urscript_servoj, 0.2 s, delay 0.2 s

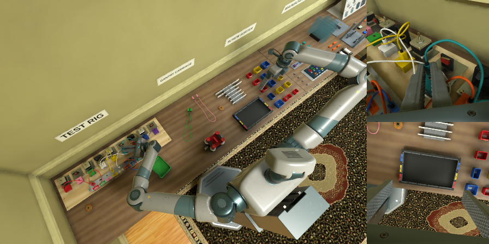R joints -5 124 15 113 124 -85 27, 438 -460 402, 0 0 -100, 0 -100 0, 128. L joints 66 50 -92 96 11 -89 110, 721 502 70, 57 68 -47, 76 -65 -1, 11. Torso joints 695. Base. Camera 196 372 1353, 32 -24 -92, -59 -81 0
servoj([-0.0903, 2.1609, 0.2684, 1.9705, 2.1708, -1.4776, 0.4773]) # right
rq_move(0) # right
servoj([1.1461, 0.8760, -1.6049, 1.6821, 0.1871, -1.5591, 1.9223]) # left
rq_move(234) # left
set_torso([0.695])
set_base([0.000, 0.000, 0.0000])

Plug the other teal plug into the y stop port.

servoj([1.1276, 0.8695, -1.6001, 1.6664, 0.1820, -1.5496, 1.9403]) # left
rq_move(255) # left
set_base([0.000, 0.000, 0.0003])
